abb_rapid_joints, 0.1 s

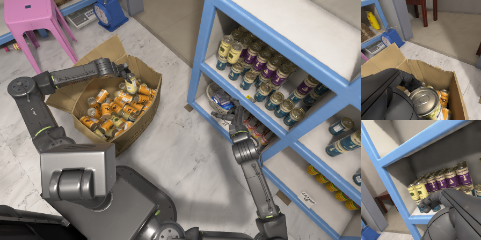R joints 80 64 -66 120 65 -32 99, 537 -109 679, 18 91 -38, 98 -15 12, 72, tips 13 -3 105, 20 82 105, 5 81 105, -8 34 55, -18 33 50. L joints 75 79 -79 110 61 -63 99, 534 370 465, 23 -43 -87, -63 -75 21, 47, tips 13 -10 105, 20 -70 105, 5 -70 105, -9 -36 47, -18 -35 42. Torso joints 204. Base. Camera 87 -184 1364, 40 21 -89, 58 -81 7
T_ROB_R: MoveAbsJ [80.3,64.2,-66.4,120.4,65.3,-32.1,99.1], vmax, fine, tool0;
T_ROB_R: g_MoveTo 72.0;
T_ROB_R: Set_thumb [12.6,-3.3,104.7];
T_ROB_R: Set_index [19.7,81.5,105.4];
T_ROB_R: Set_middle [4.9,81.1,105.4];
T_ROB_R: Set_ring [-8.0,34.2,55.2];
T_ROB_R: Set_little [-17.7,33.0,49.8];
T_ROB_L: MoveAbsJ [75.1,78.6,-78.6,109.9,60.7,-62.6,99.4], vmax, fine, tool0;
T_ROB_L: g_MoveTo 46.8;
T_ROB_L: Set_thumb [12.8,-10.1,104.7];
T_ROB_L: Set_index [20.3,-69.6,105.2];
T_ROB_L: Set_middle [5.1,-69.5,105.2];
T_ROB_L: Set_ring [-8.7,-35.6,47.2];
T_ROB_L: Set_little [-18.3,-35.3,42.4];
Set_torso [203.6];
Set_base [0.0,0.0,0.0];

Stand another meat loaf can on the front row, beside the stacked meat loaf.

T_ROB_R: MoveAbsJ [80.1,63.4,-66.7,120.8,63.0,-30.6,96.3], vmax, fine, tool0;
T_ROB_R: Set_thumb [12.6,-2.8,104.7];
T_ROB_R: Set_index [19.7,81.1,105.4];
T_ROB_R: Set_middle [4.9,80.7,105.4];
T_ROB_R: Set_ring [-8.1,33.6,54.4];
T_ROB_R: Set_little [-17.6,32.9,49.9];
T_ROB_L: MoveAbsJ [75.6,78.4,-77.9,112.7,57.2,-57.6,89.6], vmax, fine, tool0;
T_ROB_L: g_MoveTo 32.1;
T_ROB_L: Set_thumb [16.5,-45.3,94.7];
T_ROB_L: Set_index [18.8,-52.0,102.3];
T_ROB_L: Set_middle [4.9,-51.7,100.5];
T_ROB_L: Set_ring [-8.9,-35.8,47.2];
T_ROB_L: Set_little [-17.9,-34.9,42.7];
Set_base [0.2,-0.2,0.0];
